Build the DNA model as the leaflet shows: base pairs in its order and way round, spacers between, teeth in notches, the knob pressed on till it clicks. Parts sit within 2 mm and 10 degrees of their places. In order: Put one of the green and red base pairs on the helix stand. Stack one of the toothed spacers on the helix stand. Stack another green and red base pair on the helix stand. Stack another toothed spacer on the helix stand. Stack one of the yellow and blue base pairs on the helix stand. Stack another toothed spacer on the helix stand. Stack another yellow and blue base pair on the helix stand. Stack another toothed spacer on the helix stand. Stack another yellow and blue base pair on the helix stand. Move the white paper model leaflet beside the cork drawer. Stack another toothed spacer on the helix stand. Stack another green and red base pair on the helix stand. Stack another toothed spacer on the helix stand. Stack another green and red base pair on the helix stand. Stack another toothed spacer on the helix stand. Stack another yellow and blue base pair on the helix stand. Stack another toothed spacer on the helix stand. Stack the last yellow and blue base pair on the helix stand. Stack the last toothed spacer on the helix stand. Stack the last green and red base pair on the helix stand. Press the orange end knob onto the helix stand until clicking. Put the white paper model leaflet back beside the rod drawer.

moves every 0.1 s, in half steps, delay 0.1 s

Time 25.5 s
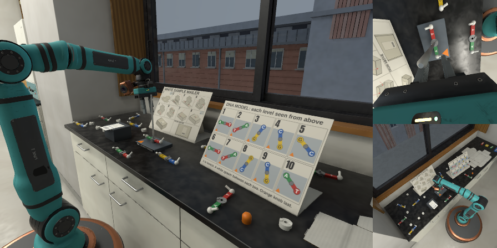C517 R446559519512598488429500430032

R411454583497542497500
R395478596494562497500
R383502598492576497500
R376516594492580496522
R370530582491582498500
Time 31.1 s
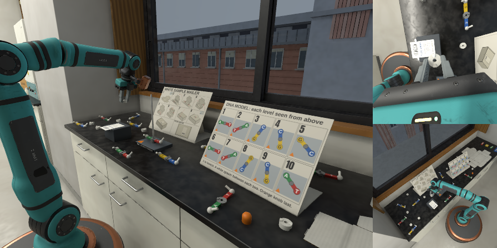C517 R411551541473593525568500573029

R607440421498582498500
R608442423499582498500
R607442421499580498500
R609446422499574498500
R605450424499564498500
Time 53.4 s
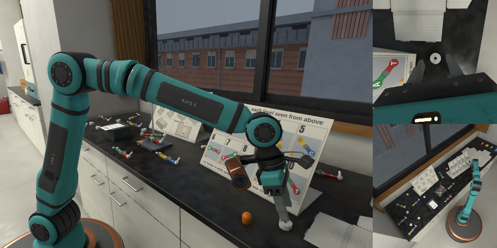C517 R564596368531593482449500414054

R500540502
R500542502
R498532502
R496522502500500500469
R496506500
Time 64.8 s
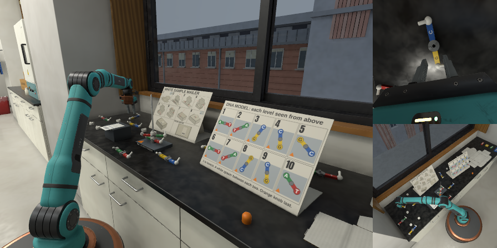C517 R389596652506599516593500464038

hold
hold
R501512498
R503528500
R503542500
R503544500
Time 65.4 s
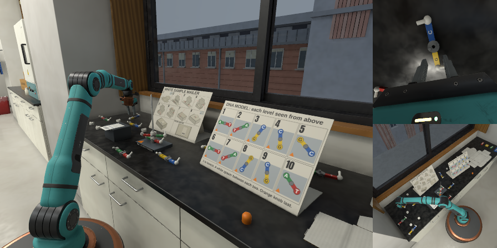C517 R389600652506599516593500464038

R502534497
R502522497500502500472
hold
R500498497
hold
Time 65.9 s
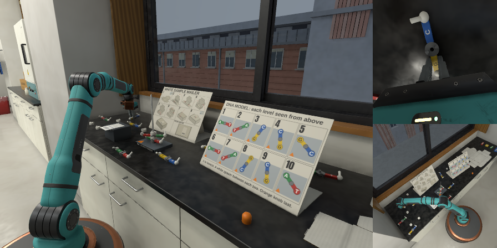C517 R390605652507599516593500463015

hold
R500494497500500500494
hold
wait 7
R501480496
R503464490
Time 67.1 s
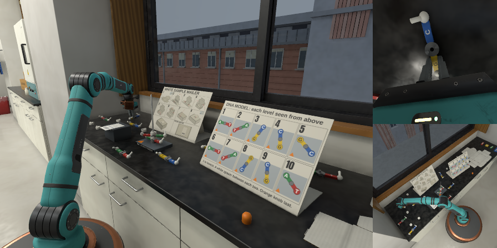C517 R390605652507599515593500463015

R512438467
R522422439
R537410408
R544408388502504501500
R548414375500510500500
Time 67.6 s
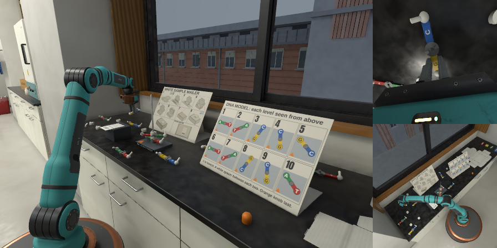C517 R395589639506598516593500463015

R550420371500516500500
R552424368498520499500
R552426367498522499500
R554428364498524499500
R553430364500524500500
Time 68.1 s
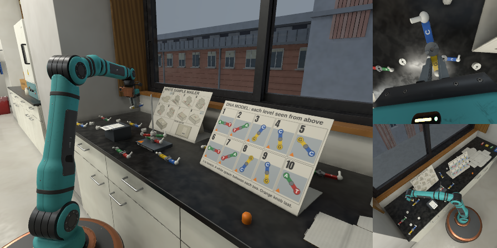C517 R406573610509598515586500450015

R553432363500524500500
R552434363498524499500
R553434364498526499500
R552436363498526499500
R555434362498526499500
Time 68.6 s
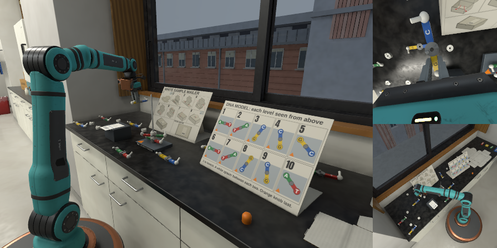C517 R417560584511598514577500436015

R553436361498524499500
R554436361498524500500
R554438362500524500500
R554436362500524498500
R556438361498524498500
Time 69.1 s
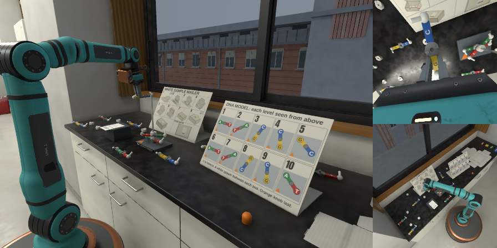C517 R429547554513598512564501423015

R554440361498524498500
R556442361498524500500
R554448364498522500500
R552454370498518500500
R543466387498512498500
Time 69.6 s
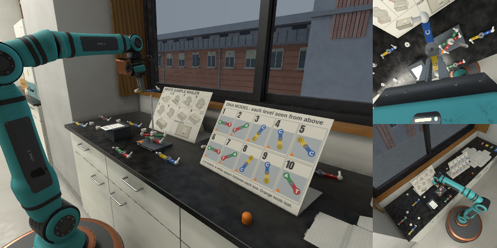C517 R441535524515598509550501413015

R536480408498508498500
R522496440
R513508467
R507508487
R502504496500500500500
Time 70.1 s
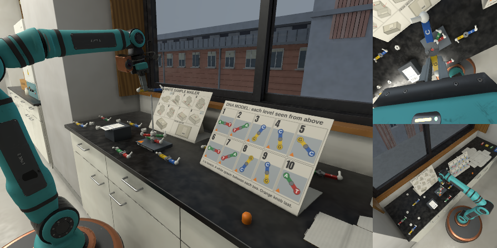C517 R447533508516598508546500411015

R500500498
hold
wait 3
R498500500
hold
hold
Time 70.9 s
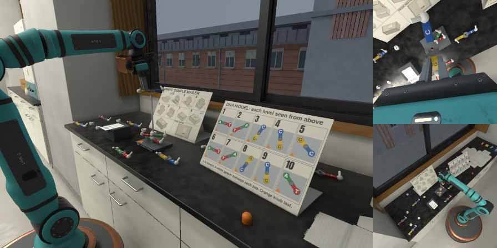C517 R447534508515598508546500411015

hold
R498506498
R498514498
R498524498
R498532500
R498552500
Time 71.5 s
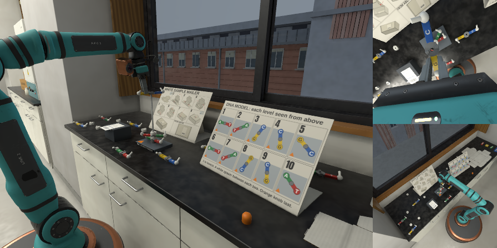C517 R447537509515598508546500411015

R498574500
R500598498
R500614498
R500622498
R498624498
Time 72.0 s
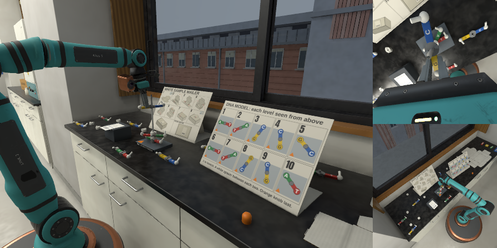C517 R447559509515598508546500411015

R498620498
R498610498
R498590498
R498568498
R498544500
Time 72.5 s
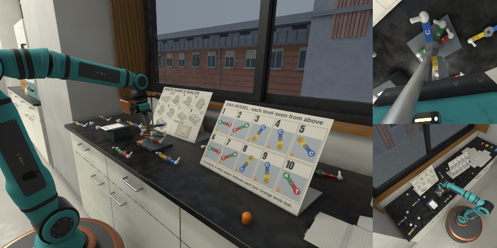C517 R447582509515598508546500411015

R500526498
R500512498
hold
hold
R498498500500500500517
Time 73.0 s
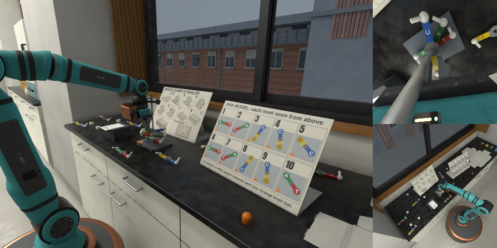C517 R447586509516598508546500411015

R498496500
hold
R500492498
R500484498
R500466498
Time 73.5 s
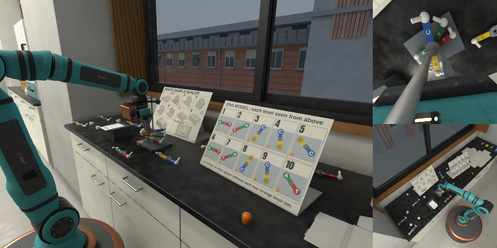C517 R447585509515598508546500411032

R498430498
R498396498
R498368498
R498358500
R498368500
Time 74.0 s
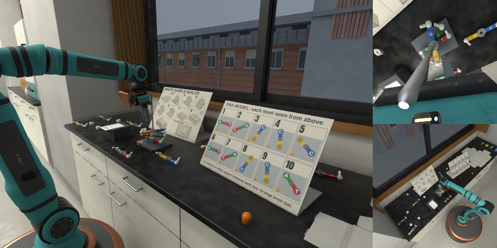C517 R447567509515598508546500411032

R496388502
R481420514
R461448530500502500500
R429480553500506498500
R405506572502512498500
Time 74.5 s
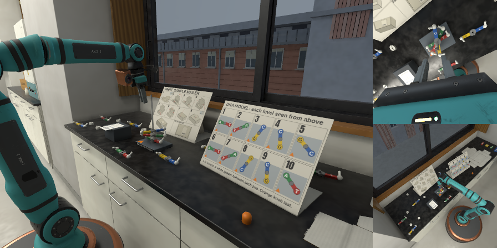C517 R443547512516598508545500411032

R390526586503522496500
R384540593505530493500
R383548592504536491500
R382554592504538492522
R382556591503540492500
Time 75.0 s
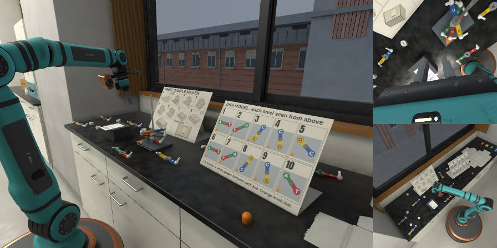C517 R419554531523597505527499404032

R383558590503540494500
R384560590502538492500
R386562588502538493500
R387562587500538492500
R387562587502538491500
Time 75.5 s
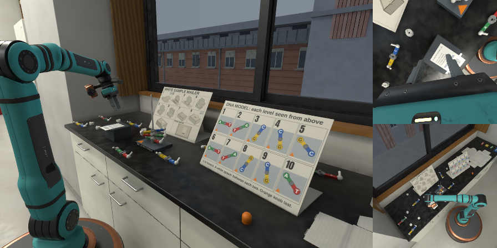C517 R392568552531595497494499400054

R387562588500536493500
R387564587500532493500
R388566587500524496500
R386566587501514498500
R390564584
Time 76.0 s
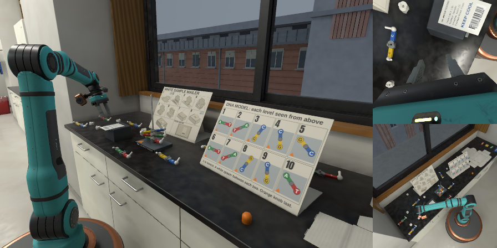C517 R370581570535593490473500404054

R396562581
R411558570
R429548555
R453536536
R472524519
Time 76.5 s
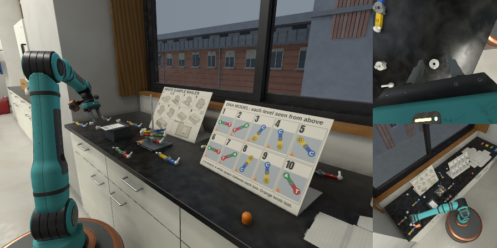C517 R349594587535593490472500404054

R488514509
hold
R499500497500500500500
hold
hold
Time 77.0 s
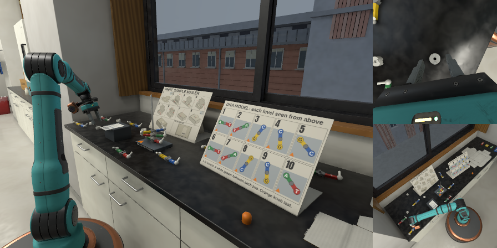C517 R347596588535593490472500404054

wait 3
R501496498
hold
hold
R503510499500502500500
R502524501
R501538503
R499540502500502500500
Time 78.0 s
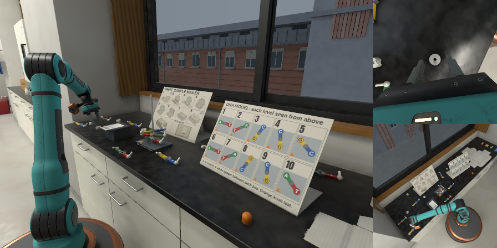C517 R348600588535593489471500404054

R500532500
R501520498500502500469
hold
hold
hold
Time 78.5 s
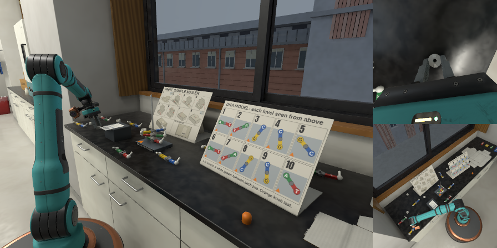C517 R348604588534593489470500405029

R501482496
R506466494502500501493
R529440478
R552422459500500500504
R581410438
R596406426
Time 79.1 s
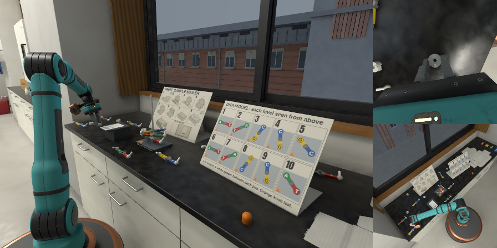C517 R353595584534593489470500405029

R610410418
R612412417501502498500
R614416413501504498500
R614418413
R616420414498504499500
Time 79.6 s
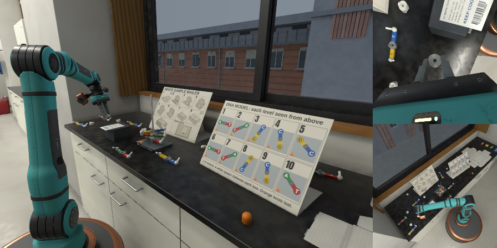C517 R375578569534594489469500405029

R618422413498504499500
R618422412
R619422411501504498500
R618422411499504497500
R618424411499506497500
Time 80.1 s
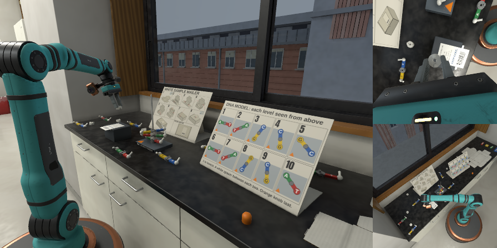C517 R403559548533594489467500406029

R618426410
R620426411501504498500
R621426411501504498500
R621426411
R616432414499504498500
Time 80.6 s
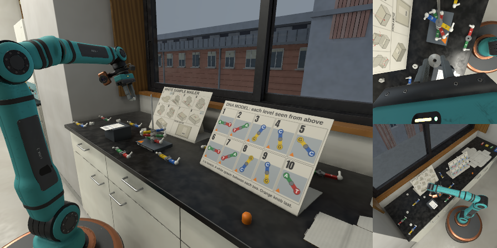C517 R426545531532594488464500407029

R610438419
R594450430
R577464443
R550482462
R531496478
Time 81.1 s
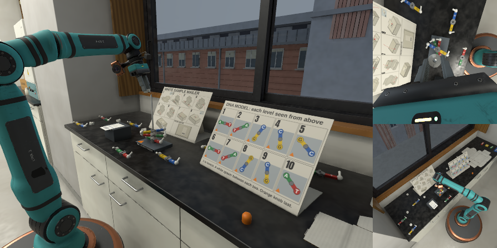C517 R450532514532594487463500407029

R513502489
hold
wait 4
R498498499
hold
R498500499
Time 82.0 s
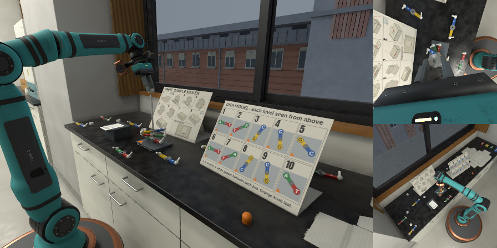C517 R453533512533593487463500407029

hold
hold
hold
R499504498
R499514498
R499522498
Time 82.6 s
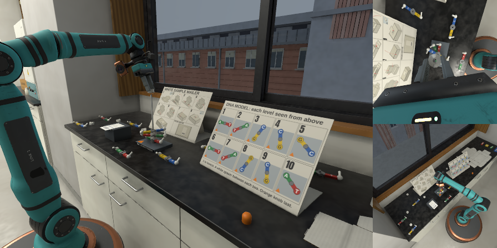C517 R453534512533593487463500407029

R499530498
R498548499
R499570498
R498594499
R499608498
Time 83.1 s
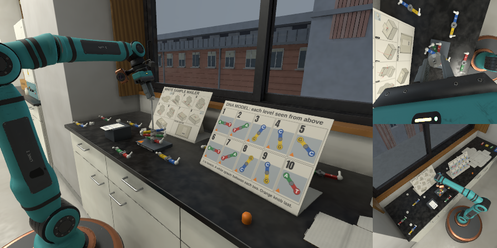C517 R453547512533593486462500407029

R498618499
R498622500
R499616498
R499606498
R499584498
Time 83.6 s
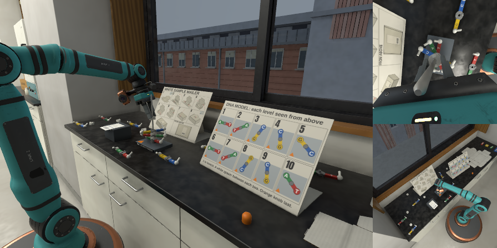C517 R453570512533593486462500407029

R498564499
R498542499
R498526499
hold
hold
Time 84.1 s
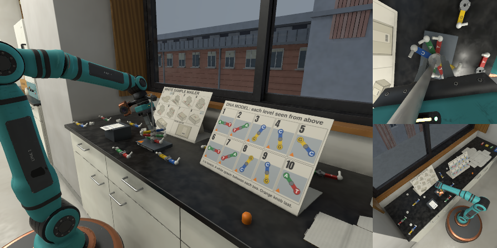C517 R453583512533593487463500407029

hold
R499500498500502500517
R499498498
hold
R499492498
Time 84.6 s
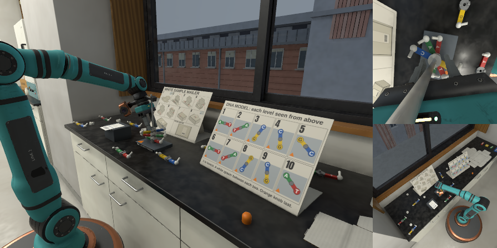C517 R453583512533593486462500408046

R499482498
R500464500
R500428500
R500394500
R499360498
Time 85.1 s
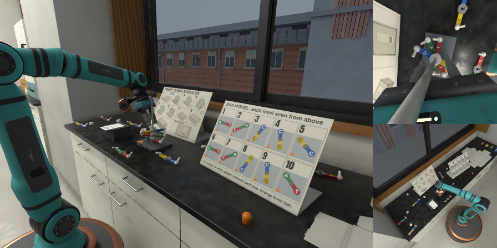C517 R453575512533593486462500408046

R499346498
R499338498
R501338498
R505340495500504500500
R518348488500510500500
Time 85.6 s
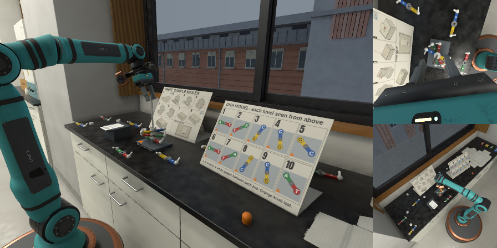C517 R453542512533593487462500408046

R543368472500524500500
R571394456501542502500
R600428438502560502500
R620458432503574505500
R634490433504582504500
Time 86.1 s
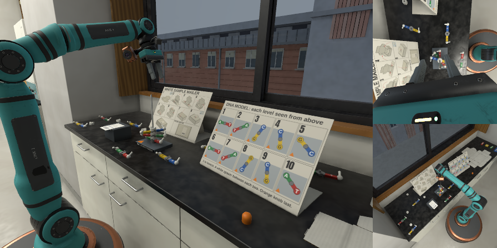C517 R469517503525595479434500425046

R641514443504586504492
R642538457502586502500
R639554471504584501500
R635568484504584500500
R632576493506584499500
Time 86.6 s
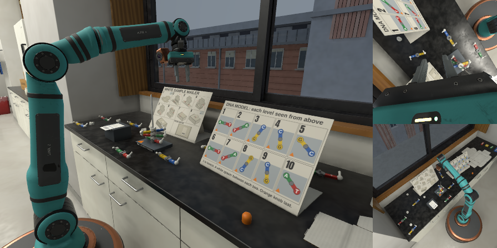C517 R499524494505596473402500479038

R627582506504584499500
R622586518506584498500
R614590536506582497500
R604594547505582496500
R585604557507582495500
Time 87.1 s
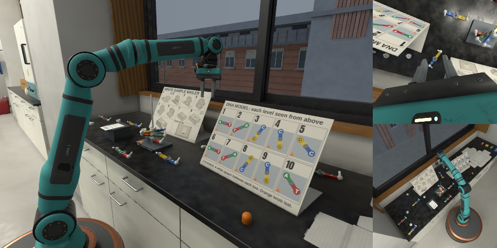C517 R524541498491597477407500536038

R568616555507582494500
R546628547506582493500
R531638537505578493500
R520646524505566494500
R510646516504550494500
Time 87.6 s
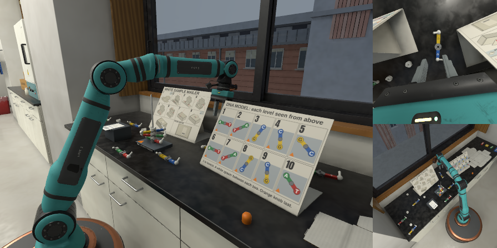C517 R537569508484598489446500584038

R505630508502530496500
R501608506
R500572502500504498500
R498546500
R498522498
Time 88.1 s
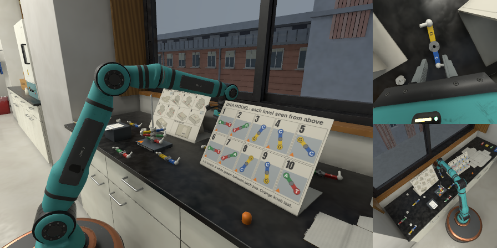C517 R539594510484598493462500593038

hold
hold
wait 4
R496496503
hold
hold
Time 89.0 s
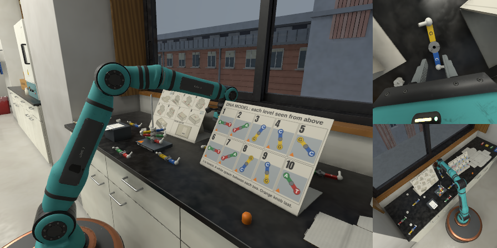C517 R538596510484598493462500592038

hold
hold
R498510500
R499526504
R499540504
R499542504500502500500
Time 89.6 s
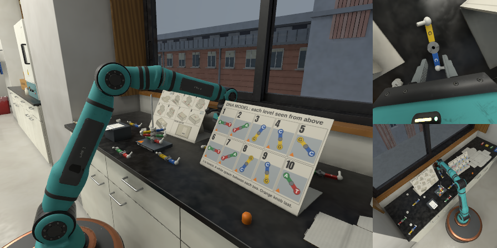C517 R538599510484598493462500592038

R498532502
R498522500500500500472
hold
R498500500
hold
